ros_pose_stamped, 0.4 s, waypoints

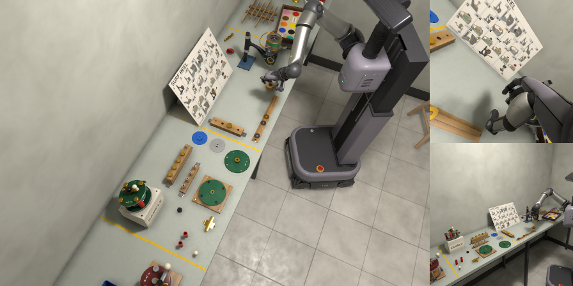R 481 6 157, 0 -1 -100, 75 -66 0, 24, tips 14 14 91, 14 65 92, 5 37 62, -9 34 55. Base. Camera 797 1096 1515, -2 -50 -87, -100 4 0
pose: {position: {x: 0.4815, y: 0.0056, z: 0.1570}, orientation: {x: 0.912, y: 0.410, z: -0.003, w: 0.002}}
gripper: {position: 0.0239}
thumb: {thumb_x: 0.0135, thumb_y: 0.0144, thumb_z: 0.0907}
index: {index_x: 0.0136, index_y: 0.0652, index_z: 0.0915}
middle: {middle_x: 0.0054, middle_y: 0.0366, middle_z: 0.0622}
ring: {ring_x: -0.0085, ring_y: 0.0337, ring_z: 0.0553}
base: {forward: 0.0000, left: 0.0000, turn_left: 0.000}

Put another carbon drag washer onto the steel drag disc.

pose: {position: {x: 0.5064, y: 0.1293, z: 0.0321}, orientation: {x: 0.809, y: 0.588, z: -0.001, w: 0.001}}
gripper: {position: 0.0242}
thumb: {thumb_x: 0.0139, thumb_y: 0.0138, thumb_z: 0.0910}
index: {index_x: 0.0136, index_y: 0.0650, index_z: 0.0915}
middle: {middle_x: 0.0054, middle_y: 0.0366, middle_z: 0.0623}
ring: {ring_x: -0.0085, ring_y: 0.0337, ring_z: 0.0554}
